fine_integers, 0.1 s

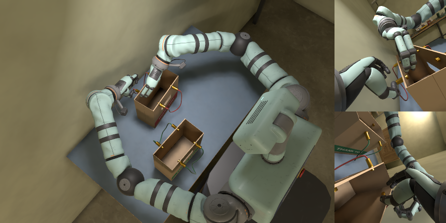R 570 4 195, 28 28 -92, -26 94 21, 31, tips 13 18 104, 18 61 106, 3 62 105. L 618 15 184, -14 -41 -90, -23 90 -37, 15, tips 14 -20 90, 14 -59 92, 5 -37 63. Base. Camera 172 406 1310, 23 -31 -92, -80 -60 0
57049,376,19500,-3296,27826,3647,3095,1259,1780,10444,1789,6080,10553,329,6190,10517,61813,1549,18415,2948,-28742,6014,1531,1419,-1990,9038,1407,-5885,9164,541,-3676,6251,0,0,0

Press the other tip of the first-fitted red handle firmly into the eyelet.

56430,263,21341,-3306,27837,3641,3166,1234,1785,10444,1785,6060,10555,321,6209,10533,61846,1532,20579,2941,-28740,6020,1531,1424,-1963,9039,1410,-5895,9160,543,-3689,6235,-5,3,1
